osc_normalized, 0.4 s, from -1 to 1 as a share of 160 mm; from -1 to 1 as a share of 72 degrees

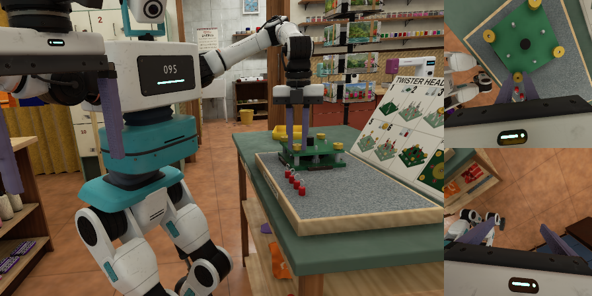R 330 -386 218, 0 0 -100, 0 -100 0, 128. L 429 188 106, 0 0 -100, 97 25 0, 26. Base. Camera 707 -564 333, -56 78 -28, 82 57 -6

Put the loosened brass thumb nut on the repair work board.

[0.000, 0.000, 0.000, 0.000, 0.000, 0.000, -1.00, 0.000, -0.004, 0.108, 0.000, 0.000, -0.003, 0.99, 0.000, 0.000, 0.000]
